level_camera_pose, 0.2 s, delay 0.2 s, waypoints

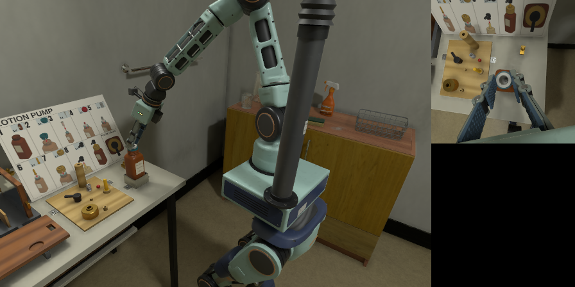R -282 442 861, -44 89 12, 26 0 96, 30. Camera 622, 2 45 89, 100 -4 0
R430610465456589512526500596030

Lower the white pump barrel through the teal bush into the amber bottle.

R430610465456589511526501597042
